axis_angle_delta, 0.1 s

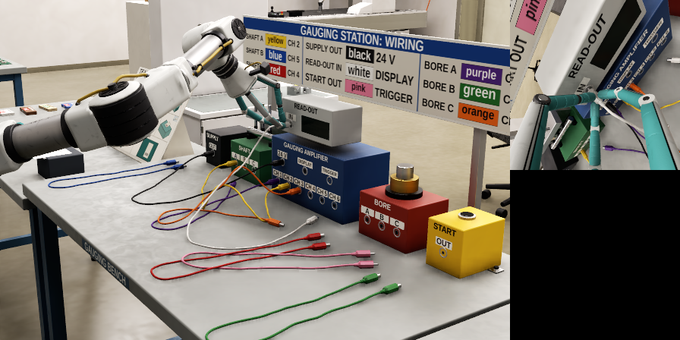R 833 -137 1059, 71 14 -69, -68 -13 -72, 7, tips 0 -5 197, 10 6 199, -11 6 199. Base. Camera 98 -1699 1447, 38 88 -28, 92 -39 -1

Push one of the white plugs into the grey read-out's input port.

position: 0.6 0.1 0.0; rotation: 0.20 -0.98 -0.09 0.2; gripper: 0.7; thumb: 0.0 0.4 -0.1; index: -2.4 -0.9 -1.0; middle: 2.4 -0.9 -1.0
base: 0.0 0.0 0.0
